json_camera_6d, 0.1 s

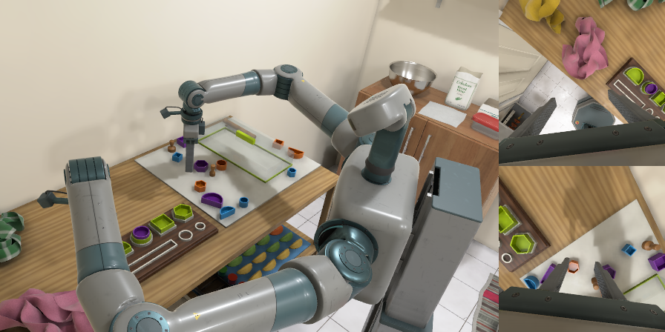R -205 -12 1571, -11 81 58, -10 -59 80, 62. L -325 230 997, -10 81 58, -13 -59 80, 128. Base. Camera 1023, 11 -81 -58
{"right": {"position": [-0.205, -0.012, 1.571], "rotation": [-0.989, -0.037, -0.144, -0.095, -0.588, 0.803], "gripper": 0.062}, "left": {"position": [-0.325, 0.230, 0.997], "rotation": [-0.986, -0.008, -0.165, -0.129, -0.586, 0.800], "gripper": 0.128}, "base": [0.000, 0.000, 0.000]}

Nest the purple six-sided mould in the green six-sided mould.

{"right": {"position": [-0.184, -0.040, 1.626], "rotation": [-0.988, -0.032, -0.149, -0.102, -0.589, 0.802], "gripper": 0.062}, "left": {"position": [-0.325, 0.230, 0.998], "rotation": [-0.986, -0.008, -0.165, -0.129, -0.585, 0.800], "gripper": 0.128}, "base": [0.000, 0.000, 0.000]}
